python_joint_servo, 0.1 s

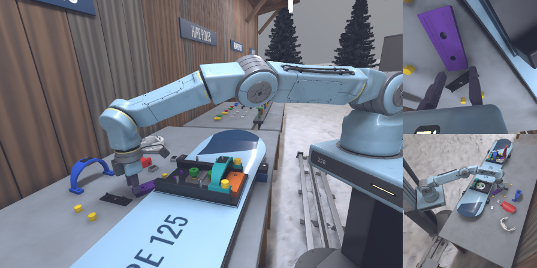R joints 0 76 -29 36 4 86 -62, 772 -91 33, -1 -1 -100, -34 94 -1, 46. Torso joints 567. Base. Camera 715 425 325, -25 -92 -30, -96 28 -7
arm.servo_j([-0.009, 1.331, -0.502, 0.627, 0.067, 1.498, -1.075])
arm.gripper.move(0.046)
torso.move(0.567)
base.move(0.000, 0.000, 0.000)

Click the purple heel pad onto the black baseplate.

arm.servo_j([-0.012, 1.322, -0.510, 0.636, 0.047, 1.526, -1.086])
